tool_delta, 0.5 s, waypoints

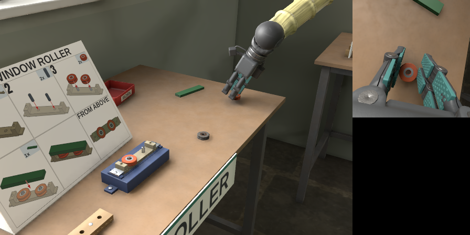R 201 482 1167, -38 89 26, 56 0 83, 34. Camera 523, 0 45 89, 100 -1 0

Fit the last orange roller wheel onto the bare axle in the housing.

R525400472514500473466
